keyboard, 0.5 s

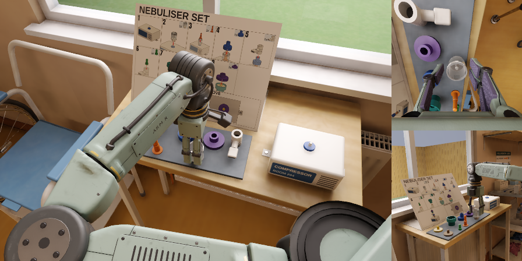R -23 589 433, 0 100 0, -24 0 -97, 56. Camera 647, -3 77 64, 100 4 0

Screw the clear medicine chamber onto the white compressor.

> x40
